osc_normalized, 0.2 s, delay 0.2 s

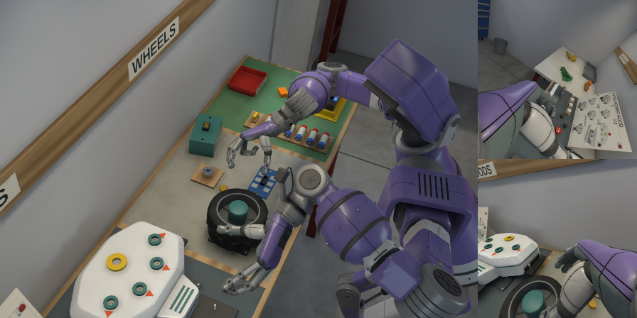R 477 5 1064, 3 62 -78, 100 -4 0, 74, tips 15 2 124, 24 91 125, 6 92 125, -10 40 66. L 456 440 1249, 86 14 -49, 31 -91 28, 96, tips 15 12 123, 21 -106 124, 4 -106 125, -13 -107 122. Base. Camera 369 1076 2149, 9 -71 -70, -98 -19 7

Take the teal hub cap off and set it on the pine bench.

[0.012, 0.104, -0.063, -0.323, 0.020, 0.002, -0.50, 0.000, -0.031, -0.002, 0.001, 0.019, -0.002, 0.002, 0.010, 0.000, 0.000, 0.003, 0.007, 0.000, 0.000, 0.000, 0.000, 0.000, 0.000, -1.00, 0.000, 0.000, 0.000, 0.000, 0.000, 0.000, 0.000, 0.000, 0.000, 0.000, 0.000, 0.000, 0.000, 0.000, 0.000]
